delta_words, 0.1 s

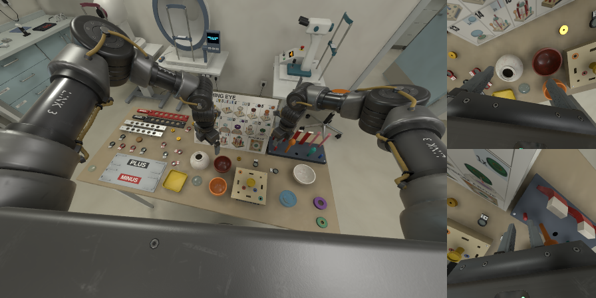R 282 635 453, -1 100 0, 82 1 57, 26. L -71 578 401, 0 100 1, 69 1 -72, 110. Base. Camera 1585, 0 84 54, 100 0 0

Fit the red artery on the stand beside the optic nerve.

R right 6 down 10 away 7 tipright 1 close 1 L right 0
